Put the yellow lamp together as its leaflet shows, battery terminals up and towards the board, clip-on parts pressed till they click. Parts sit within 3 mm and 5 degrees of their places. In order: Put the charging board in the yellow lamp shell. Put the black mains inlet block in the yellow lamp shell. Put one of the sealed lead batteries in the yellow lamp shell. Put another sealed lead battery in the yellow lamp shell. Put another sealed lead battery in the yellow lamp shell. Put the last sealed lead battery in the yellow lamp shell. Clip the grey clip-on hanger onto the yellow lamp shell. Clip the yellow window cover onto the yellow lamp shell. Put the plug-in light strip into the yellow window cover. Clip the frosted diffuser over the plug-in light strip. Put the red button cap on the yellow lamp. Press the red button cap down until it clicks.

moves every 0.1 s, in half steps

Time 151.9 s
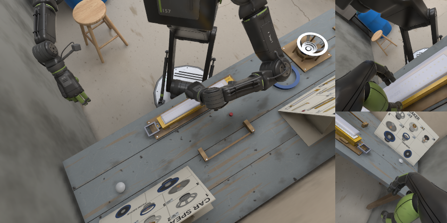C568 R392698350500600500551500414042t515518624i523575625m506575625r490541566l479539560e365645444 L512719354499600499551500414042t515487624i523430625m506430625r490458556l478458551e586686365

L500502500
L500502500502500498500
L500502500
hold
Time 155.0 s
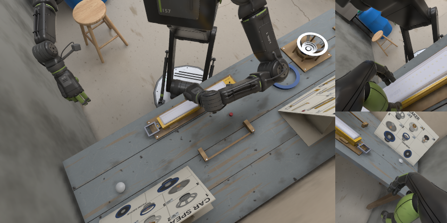C568 R391698350500600500551500414042t515518624i523575625m506575625r490541566l479539560e365645444 L511722354498600501551501414042t514487624i523430625m506430625r490457556l478458551e584687365

L502494502
hold
hold
hold
L505498503498498498500
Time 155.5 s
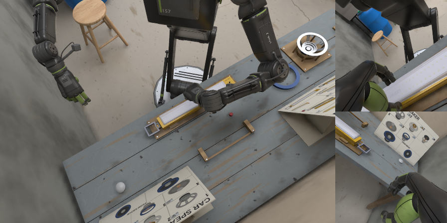C568 R392698350500600500551500414042t515518624i523575625m506575625r490541566l479539560e365645444 L511721354499600501551501414042t514487624i523430625m506430625r490457556l478458551e584687365

L505498505498496498500
Lt502482498
hold
L500500502
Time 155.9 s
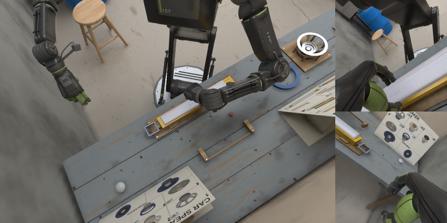C568 R392698350500600500551500414042t515518624i523575625m506575625r490541566l479539560e365645444 L511721354499600500553500415042t515487624i523430625m506430625r490457556l478458551e585687366

L500502500
hold
L502502502
hold
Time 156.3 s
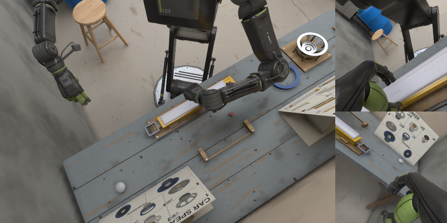C568 R391698350500600500551500414042t515518624i523575625m506575625r490541566l479539560e365645444 L511722354499600500553500415042t515487625i523430625m506430625r490457556l478458551e584687366

hold
L502500502
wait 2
L502498502
L503498503498500498500
hold
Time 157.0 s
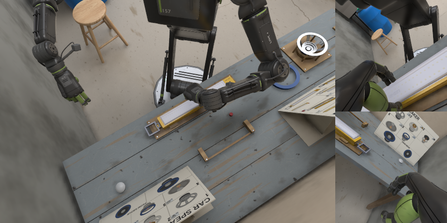C568 R392698350500600500551500414042t515518624i523575625m506575625r490541566l479539560e365645444 L511722354500600499553499415042t515487625i523430625m506430625r490457556l478458551e584687366

L502500502
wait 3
L502498502t502486499i500507499m500506499
Lt500495500i500502500m500502500
Lt500501500i500499500m500499500
Lt500503500i500497500m500497500
Lt500505500i500495500m500495500
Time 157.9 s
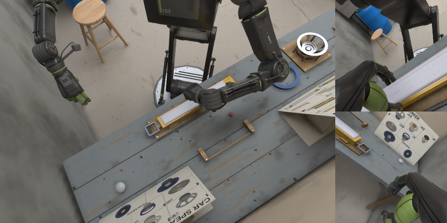C568 R392698350500600500551500414042t515518624i523575625m506575625r490541566l479539560e365645444 L511722354500600499553499415046t515490625i524429626m506428625r490457556l478458551e584687366

Li500489500m500489500r500502504l500501501
Lt500500499i500491500m500492500l501502505
Lt500496500i500495500r500502507l500501504
Ll500501503
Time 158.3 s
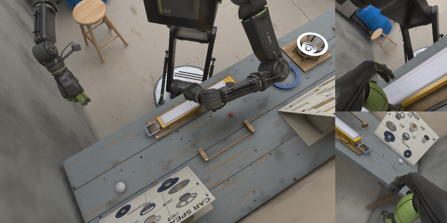C568 R392698350500600500551500414042t515518624i523575625m506575625r490541566l479539560e365645444 L511722354500600499553499415057t515491624i524419626m506419625r490459560l478460555e584687366

L502490502t500497500r500500504l500500502
L502480502r500500502
L502474502r500500502l500500502
L502474500r500500502
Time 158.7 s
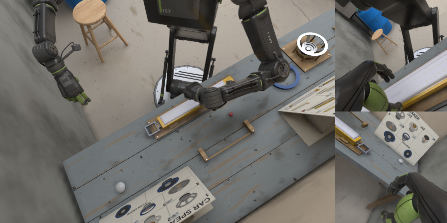C568 R392698350500600500551500414042t515518624i523575625m506575625r490541566l479539560e365645444 L511719354500600499553499415054t515488624i524419626m506419625r490460565l478460557e585686365

L505482487l500500502
L509492475l501500501
L509498469l501500501
L509498469502500500500
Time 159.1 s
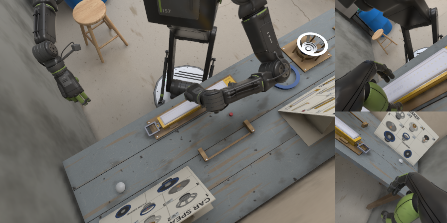C568 R391698350500600500551500414042t515518624i523575625m506575625r490541566l479539560e365645444 L512717350500600499553499415054t515488624i524419626m506419625r490460566l479460559e584685363

L511498469
L510500473
L507502484
L503506495
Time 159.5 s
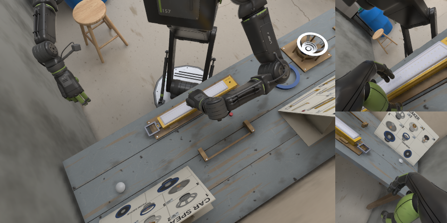C568 R392698350500600500551500414042t515518624i523575625m506575625r490541566l479539560e365645444 L513717344500600500553500415054t515488624i524419626m506419625r490460566l479460559e583683361

L502506502
L503506503
L501504504
hold
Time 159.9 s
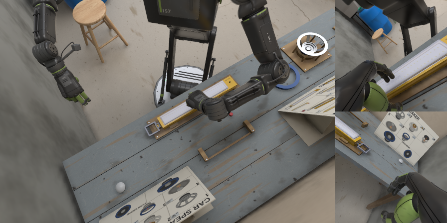C568 R392698350500600500551500414042t515518624i523575625m506575625r490541566l479539560e365645444 L513718344501600500553500415054t515488624i524419626m506419625r490460566l479460559e583684362

L502498500500500502500
L505500497
L506502499
L502504502
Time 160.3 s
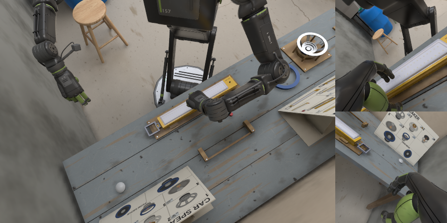C568 R391698350500600500551500414042t515518624i523575625m506575625r490541566l479539560e365645444 L514718344500600500553500415054t515488624i524419626m506419625r490460566l479460559e583684362

L501510504
L500516502
L502522502i500499500m500499500
L502526502
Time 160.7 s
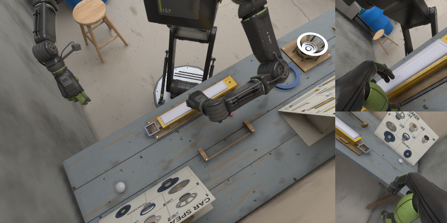C568 R392698350500600500551500414042t515518624i523575625m506575625r490541566l479539560e365645444 L513719344499600501553502415053t515488624i524420625m506420625r490460566l479460559e582684362

Lm500498501
Li499498501m500497501
Li499497501
L504522501m500496502
Li499497501m500496502
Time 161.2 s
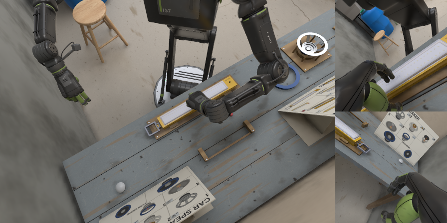C568 R392698350500600500551500414042t515518624i523575625m506575625r490541566l479539560e365645444 L513719344498600502552503415053t515488624i524420625m506420624r490460566l479460559e582684362

L502524502i499497501m500496502
L502526502i499496501m500495502
L502528502
L502526502
L503518503
L503508503m500495502
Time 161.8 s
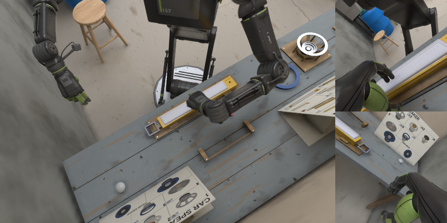C568 R392698350500600500551500414042t515518624i523575625m506575625r490541566l479539560e365645444 L514719344498600502552503415054t515488624i524419625m506419625r490460566l479460559e582684362

L503500503i499496501
L501492504i500496501m500495502
L501478504
L505466503t500494500i501504500m500506500e505478487
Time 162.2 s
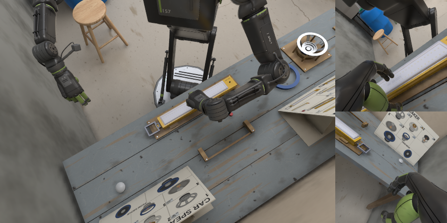C568 R391698350500600500551500414042t515518624i523575625m506575625r490541566l479539560e365645444 L513716344500600500553501415058t515488624i523415626m506415627r490460566l479460559e583684362

L520470497498502498500t500488500i500508499m500513499e518472490
L539480493500506500500t500488500i500508499m500514498e530468495
L563492490500508500500t500497500i500512500m500507499e544466504
L579504486500510500500t500498500i500505500m500505500e548472514
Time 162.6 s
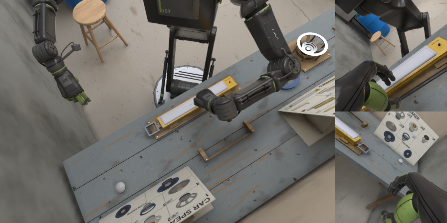C568 R391698350500600500551500414042t515518624i523575625m506575625r490541566l479539560e365645444 L523713342500600500549500413034t515478624i524428626m506429625r490460566l479460559e589677361

L587516484500512500500t500498500i500506500m500503500e546482520
L589526484500512500500i500502499e540486524
L581534486500510500500t501492498i500505499m500504498r500500498l500500499
L567536489500508500500t500497499i500502499m500502499r499500500l500501500
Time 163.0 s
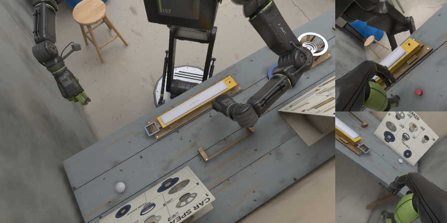C568 R392698350500600500551500414042t515518624i523575625m506575625r490541566l479539560e365645444 L541719339500600500541500409024t516472624i524432625m506433624r490460565l479460559e599673366

L548530493500506500500t500501500i500500501m500499500r500500501
L534524496500504500500i500499501r500500501l500500501
L518512500
L506502501500502498500
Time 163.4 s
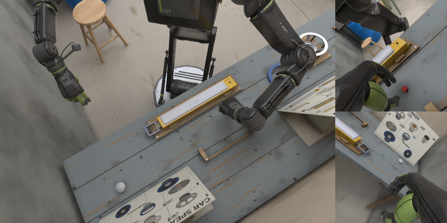C568 R392698350500600500551500414042t515518624i523575625m506575625r490541566l479539560e365645444 L547724337499600500539500408028t515474624i524432626m506432625r490460566l479461560e601673368

hold
hold
hold
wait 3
L498498500
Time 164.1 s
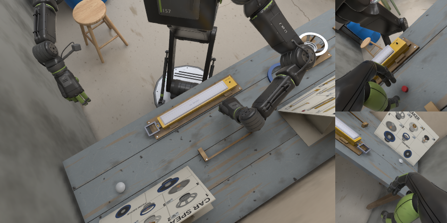C568 R392698350500600500551500414042t515518624i523575625m506575625r490541566l479539560e365645444 L547724337500600500538500408028t515474624i524432626m506432625r490460566l478461560e601673368

hold
L500500502
hold
L510500506
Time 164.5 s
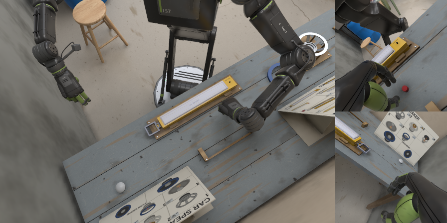C568 R392698350500600500551500414042t515518624i523575625m506575625r490541566l479539560e365645444 L547724337500600500538500408028t515474624i524432626m506432625r490460566l478461560e601673368

L522502515
L524512517
L515524511
L507530505
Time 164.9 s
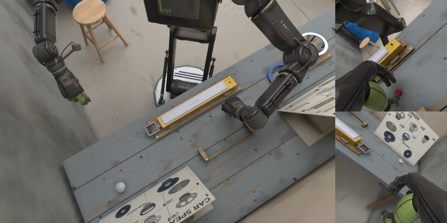C568 R392698350500600500551500414042t515518624i523575625m506575625r490541566l479539560e365645444 L550728340500600500538500408028t515475624i524432626m506432625r490460566l478461560e604673371

L502530502
L500524502
L500520502
L500514502
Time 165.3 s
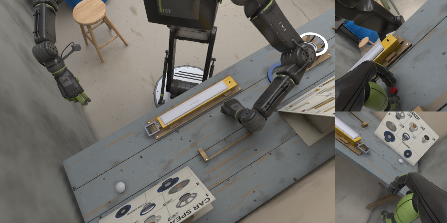C568 R392698350500600500551500414042t515518624i523575625m506575625r490541566l479539560e365645444 L550733340500600500539500408028t515475624i524432625m506432625r490460566l478461560e603675371

hold
hold
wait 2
Lt500496500i500505500m500504500
hold
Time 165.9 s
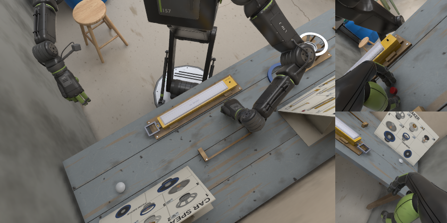C568 R392698350500600500551500414042t515518624i523575625m506575625r490541566l479539560e365645444 L550733340500600500538500408027t515474624i524432626m506432625r490460566l478461560e602675371

Lt500496501i500506500m500504501
L502502502t500497500i500507499m500504500
Lt500496500i500507499m500505500
Lt500495500i500506500m500505500
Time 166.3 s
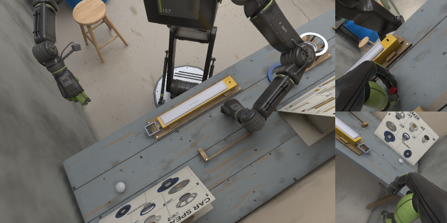C568 R392698350500600500551500414042t515518624i523575625m506575625r490541566l479539560e365645444 L550733340500600500539500408016t515470624i524440625m506438625r490460566l478461560e602675371

Li500504500m500505500
Lt500495500i500505500m500505500
L501502504i500506500m500505500
Lt500498499m500500499
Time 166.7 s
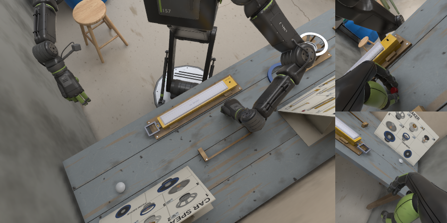C568 R392698350500600500551500414042t515518624i523575625m506575625r490541566l479539560e365645444 L550733340500600499539499408010t515468625i524445626m506443626r490460566l478461560e603675371

Lt500493498i499501499m500502499
Lt501489497i498502498m500504498r500500498l500500498
Lt501485496i498504498m500506498r500500497l501500497
Li499505498m500506497r500500497
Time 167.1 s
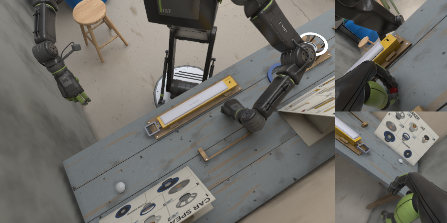C568 R392698350500600500551500414042t515518624i523575625m506575625r490541566l479539560e365645444 L550733339500600500539500408008t515467625i523445625m506443626r490460564l479461558e603675371

Lr500500497l501499497
L501496504r500500497
L501488504r500500497l500500498
L500478502m499507497r500500497l500500498
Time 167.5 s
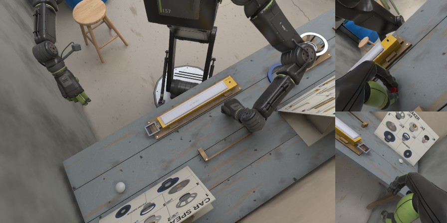C568 R392698350500600500551500414042t515518624i523575625m506575625r490541566l479539560e365645444 L550732340500600500538500408007t515466625i524445625m507443625r490460561l479460555e603675371

L500472502
L500464502r500499497l500499498
L500462502
L500474500
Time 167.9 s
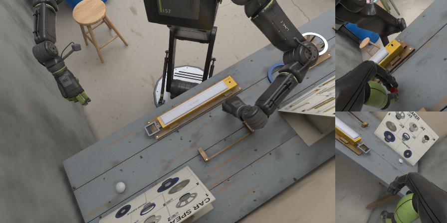C568 R392698350500600500551500414042t515518624i523575625m506575625r490541566l479539560e365645444 L550725340500600500538500408007t515466625i524445625m506443625r490459558l479459552e604673371

L500490500i498506498r500499499l500499499
hold
hold
L501482512r499499499
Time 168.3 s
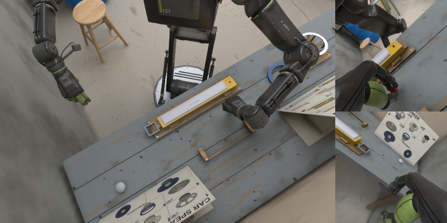C568 R392698350500600500551500414042t515518624i523575625m506575625r490541566l479539560e365645444 L550724340500600500538500408007t515466625i524445626m506443625r490458557l478458551e604672370

L498464525
L497452540
L494446553
L491450570500498502500
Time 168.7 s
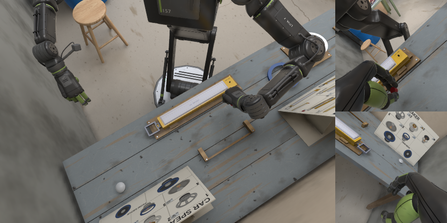C568 R392698350500600500551500414042t515518624i523575625m506575625r490541566l479539560e365645444 L549715347500600499538499408007t515466625i523445626m506443625r490458556l478458551e608669373

L489460585
L488478591
L488496591
L490514580
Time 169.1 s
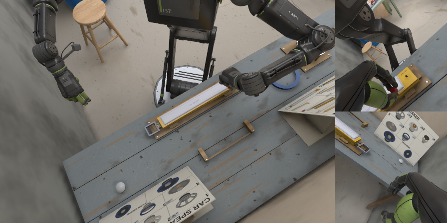C568 R392698350500600500551500414042t515518624i523575625m506575625r490541566l479539560e365645444 L547710366500600499539499408007t515466625i523445626m506443625r490458556l478458551e615664380

L490526566
L495530548
L497526531e506496507
L499514515
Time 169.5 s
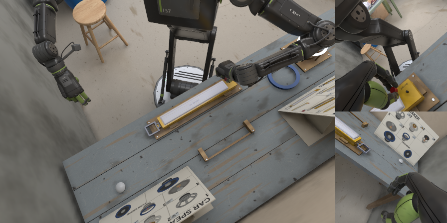C568 R392698350500600500551500414042t515518624i523575625m506575625r490541566l479539560e365645444 L545716377500600500539500408007t515466625i523445626m506443625r490458556l478458551e618663384

hold
hold
hold
L520500499
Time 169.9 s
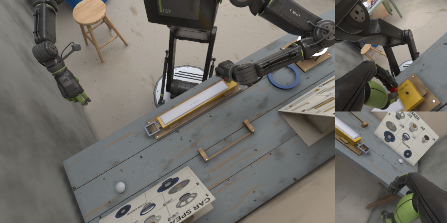C568 R392698350500600500551500414042t515518624i523575625m506575625r490541566l479539560e365645444 L545716377500600500539500408007t515466625i523445626m506443625r490458556l478458551e618663384

L536500496
L536508496
L526514498
L512514499
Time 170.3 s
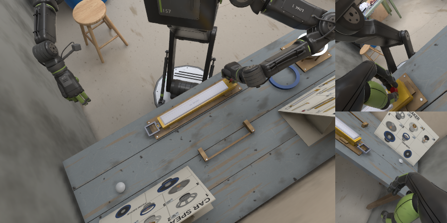C568 R392698350500600500551500414042t515518624i523575625m506575625r490541566l479539560e365645444 L552718376500600500539500408007t515466625i523445626m506443625r490458556l478458551e621657387

L500510502
L495506503
L495504503
L497502503
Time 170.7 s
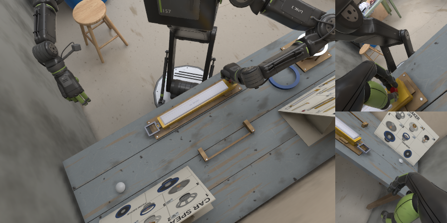C568 R392698350500600500551500414042t515518624i523575625m506575625r490541566l479539560e365645444 L551720376500600500539500408007t515466625i523445626m506443625r490458556l478458551e621659387

L500500500
L502500500
L504500499
L504500501
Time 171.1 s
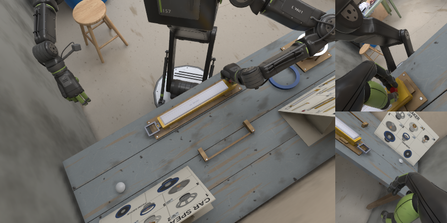C568 R392698350500600500551500414042t515518624i523575625m506575625r490541566l479539560e365645444 L551720376500600500539500408007t515466625i523445626m506443625r490458556l478458551e621659387

L505498503
Lt500488496m500506497
L501500506
hold
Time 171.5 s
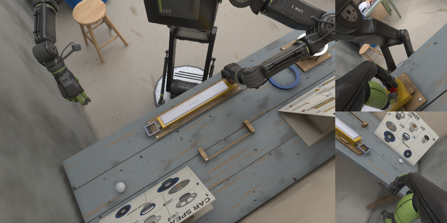C568 R392698350500600500551500414042t515518624i523575625m506575625r490541566l479539560e365645444 L551721377500600500539500408007t515466625i523445625m506443625r490458556l478458551e621658387

L499500504
L497500503
hold
L500500500
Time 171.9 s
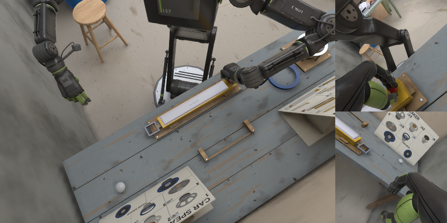C568 R392698350500600500551500414042t515518624i523575625m506575625r490541566l479539560e365645444 L551721377500600500539500408007t515466625i523445625m506443625r490458556l478458551e621659387

L502502500
L502504500
L502504502
hold
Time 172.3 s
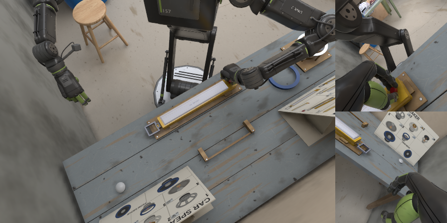C568 R392698350500600500551500414042t515518624i523575625m506575625r490541566l479539560e365645444 L551721377499600500539500408007t514466625i523445625m506443625r490458556l478458551e620659387

hold
hold
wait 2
L504500501
hold
